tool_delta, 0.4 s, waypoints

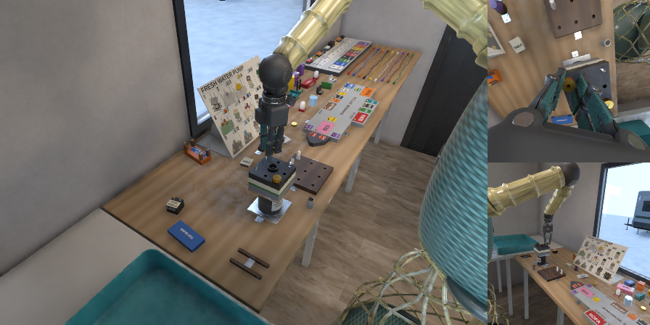R 80 531 742, 0 100 0, 40 0 -91, 22. Base. Camera 744, 0 63 78, 100 0 0

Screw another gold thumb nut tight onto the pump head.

R496500500500500500490 B500500500
